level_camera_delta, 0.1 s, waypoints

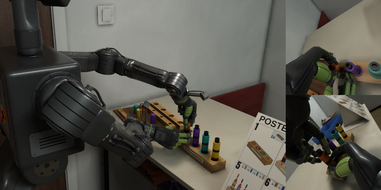R 182 583 1088, 80 28 54, 56 0 -83, 17, tips 14 30 125, 22 62 125, 5 62 125, -10 43 56, -22 42 51. L 188 539 1090, -1 100 0, -52 0 -85, 17, tips 16 -30 125, 24 -61 126, 6 -63 126, -10 -40 60, -21 -40 54. Base. Camera 1405, 1 36 93, 100 -2 0

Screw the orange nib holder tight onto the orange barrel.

R501500500500500500485t501530489i499486494m500484493r500500500l501500500 L500500500499529500486t499487496i499507498m500507498r500500498l500500499 B500500501
